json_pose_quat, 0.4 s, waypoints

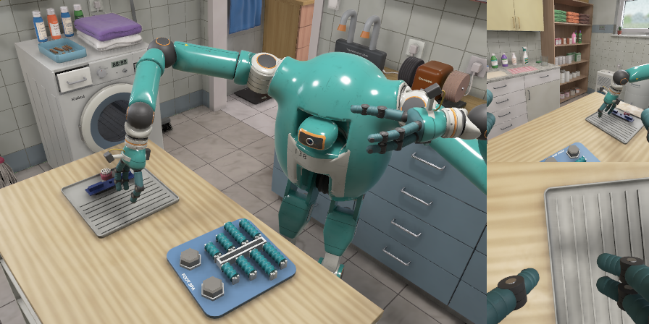R 519 -421 99, 26 -11 -96, -40 -92 0, 51, tips 0 -34 145, 12 34 146, -12 33 147. L 443 175 454, 46 -88 -7, -89 -46 -3, 126, tips 0 75 145, 12 -74 147, -12 -74 147. Base. Camera 1205 297 855, -73 -38 -56, -47 88 3
{"right": {"position": [0.519, -0.421, 0.099], "rotation": [0.028, 0.970, -0.200, 0.138], "gripper": 0.051, "thumb": [0.000, -0.034, 0.145], "index": [0.012, 0.034, 0.146], "middle": [-0.012, 0.033, 0.147]}, "left": {"position": [0.443, 0.175, 0.454], "rotation": [0.344, 0.618, -0.389, 0.590], "gripper": 0.126, "thumb": [0.000, 0.075, 0.145], "index": [0.012, -0.074, 0.147], "middle": [-0.012, -0.074, 0.147]}, "base": [0.000, 0.000, 0.000]}

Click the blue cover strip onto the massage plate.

{"right": {"position": [0.480, -0.578, 0.086], "rotation": [0.023, 0.975, -0.179, 0.126], "thumb": [0.000, -0.035, 0.145], "middle": [-0.012, 0.034, 0.147]}, "left": {"position": [0.443, 0.175, 0.453]}}
